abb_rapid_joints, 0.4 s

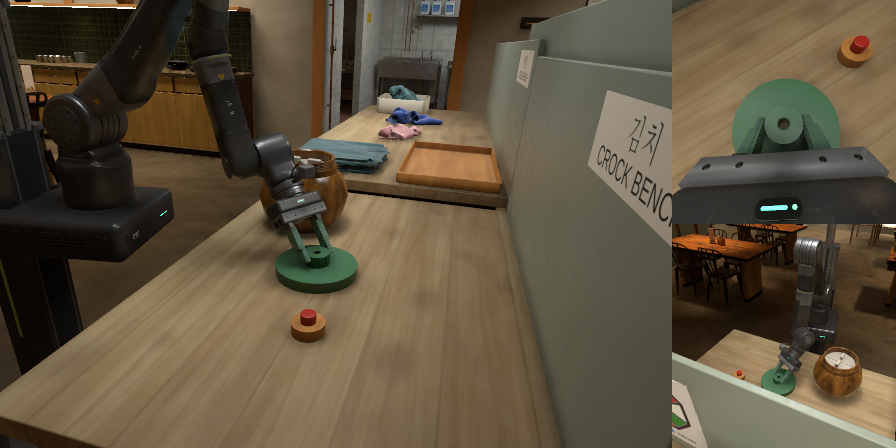R joints 10 52 113 -136 27 -17, 567 -110 44, 48 -40 -78, -64 -77 0, 51. Torso joints 443. Camera 661 -886 435, -7 92 -39, 100 9 4
MoveAbsJ [9.7,51.9,113.1,-135.7,26.5,-16.8], vmax, fine, tool0;
g_MoveTo 51.3;
Set_torso [443.0];

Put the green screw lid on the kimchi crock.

MoveAbsJ [6.0,40.3,117.5,-124.2,27.3,-25.2], vmax, fine, tool0;
g_MoveTo 41.3;
